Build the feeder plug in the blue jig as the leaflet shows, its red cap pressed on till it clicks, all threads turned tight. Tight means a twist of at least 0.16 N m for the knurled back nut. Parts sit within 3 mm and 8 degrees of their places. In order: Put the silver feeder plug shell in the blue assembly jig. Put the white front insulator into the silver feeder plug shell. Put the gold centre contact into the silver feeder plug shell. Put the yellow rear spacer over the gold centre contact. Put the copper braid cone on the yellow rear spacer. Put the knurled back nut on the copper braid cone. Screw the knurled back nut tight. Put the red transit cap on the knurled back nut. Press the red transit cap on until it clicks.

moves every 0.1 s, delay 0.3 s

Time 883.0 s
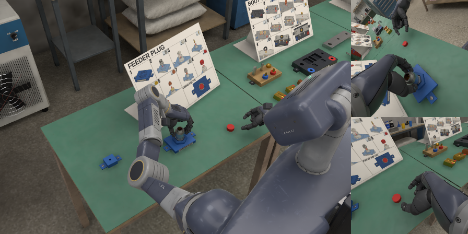C545 R567750491431570516523500597027t516518624i515576625m506543575r490540566l479539559e609750388 L502749477500600500406500465034t516479625i524430625m507429625r490458556l478458551e479705395

L500500498500491500500
L500500499500481500500t500498499
L500499499500466500500e485521475
L500499498500455500500t500498499
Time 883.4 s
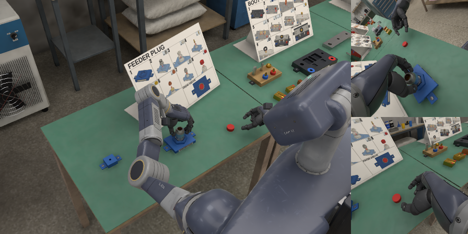C545 R567750491431570516523500597027t516518624i515576625m506543575r490540566l479539559e609750388 L502749477500600501407500464036t515480625i524429625m506428625r490458556l478458551e479705395

L501499498501452500500t501498500e497528475
L501499499501451500500
L501499500500451499500e511519492
L501500499500451499500
